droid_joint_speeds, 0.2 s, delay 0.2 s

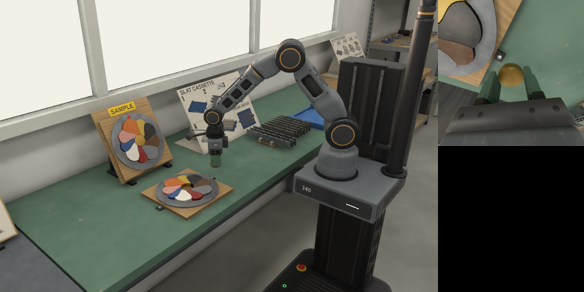R joints 59 30 106 -1 44 -10, 287 -386 73, -1 0 -100, -75 -66 1, 45. Torso joints 514. Base. Camera 1263 496 755, -68 -60 -43, -66 75 -2

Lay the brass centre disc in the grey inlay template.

[-0.40, 0.43, -0.77, 0.00, 0.34, 0.39, 0.72, 0.000, 0.000, 0.000, 0.00]
